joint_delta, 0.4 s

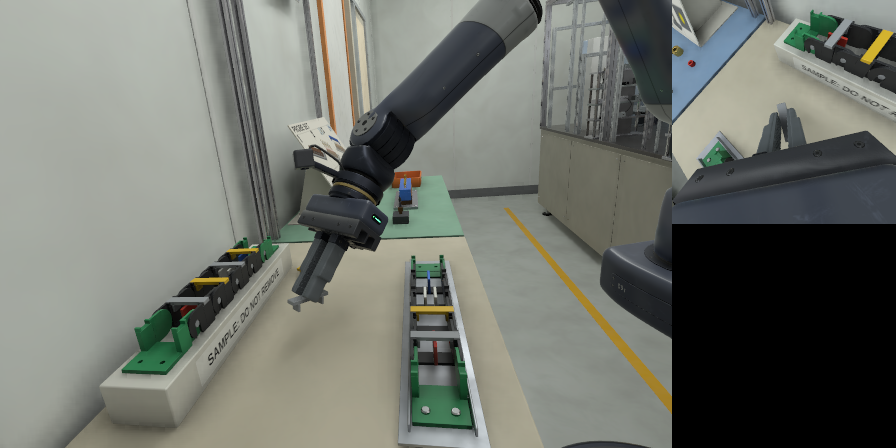R joints 10 43 87 65 33 86, 648 12 968, 57 41 -71, 56 -83 -2, 12. Torso joints 523. Base. Camera 641 441 1179, -8 -95 -30, -99 12 -11

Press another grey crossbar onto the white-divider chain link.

R464425634614322514488
